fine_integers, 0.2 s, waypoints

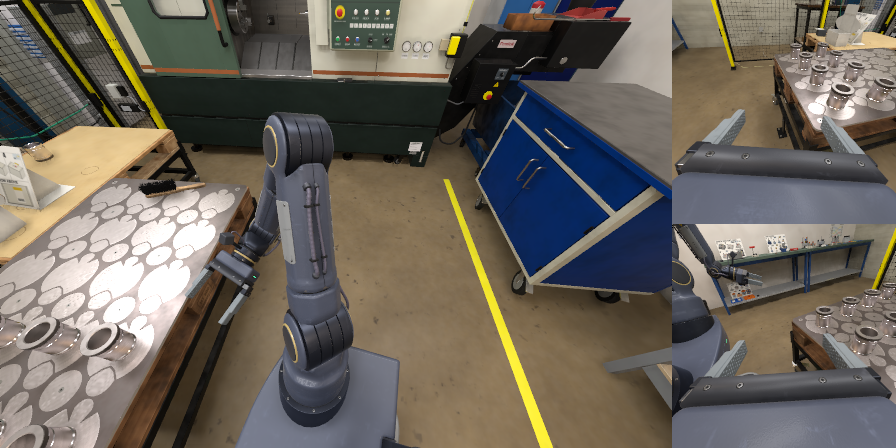R 335 -199 435, 27 93 -26, 96 -28 -1, 110. L 376 408 391, 93 -8 -36, -11 -99 -5, 110. Base. Head -75 48. Camera -8 -74 953, 17 -65 -74, -97 -26 0
33457,-19935,43485,-16356,-12176,-12434,11000,37607,40814,39102,25686,-1890,17643,11000,0,0,0,-13094,8393

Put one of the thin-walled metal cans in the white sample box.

33466,-20028,43458,-16342,-12167,-12448,11000,37612,40730,39143,25685,-1896,17661,11000,-74,-2889,123,-13083,8392
